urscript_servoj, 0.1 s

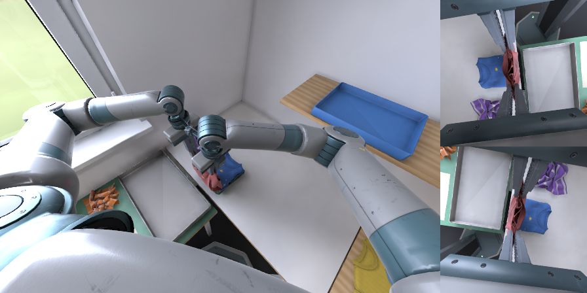R joints 70 -2 -87 112 64 -99 48, 411 150 1042, 12 8 -99, 88 -46 7, 6. L joints 60 57 -68 128 78 -89 -51, 465 252 1041, 0 -14 -99, -88 47 -7, 7. Torso joints 876. Base. Head 18 52. Camera 127 26 1594, 58 19 -79, 31 -95 0
servoj([1.2227, -0.0335, -1.5202, 1.9608, 1.1231, -1.7252, 0.8391]) # right
rq_move(243) # right
servoj([1.0402, 0.9928, -1.1893, 2.2319, 1.3545, -1.5547, -0.8905]) # left
rq_move(241) # left
set_torso([0.876])
set_base([0.000, 0.000, 0.0000])
set_head([0.3151, 0.9093])

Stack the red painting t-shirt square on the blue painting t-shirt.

servoj([1.2125, -0.0420, -1.5302, 1.9557, 1.1115, -1.7241, 0.8526]) # right
rq_move(245) # right
servoj([1.0256, 1.0054, -1.1927, 2.2350, 1.3432, -1.5417, -0.9001]) # left
rq_move(242) # left
set_base([0.000, 0.000, 0.0005])
